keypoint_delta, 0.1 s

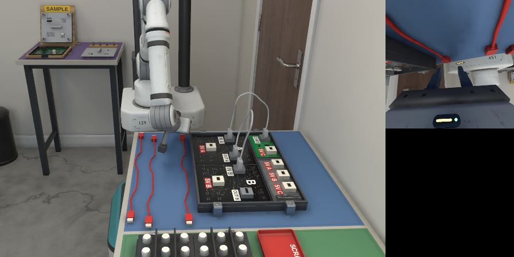R -34 597 1209, 21 57 79, -97 -1 25, 40. Base. Camera 1460, 1 44 90, 100 -2 0

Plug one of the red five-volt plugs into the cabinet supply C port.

R500506500500499501500500500 B500500500
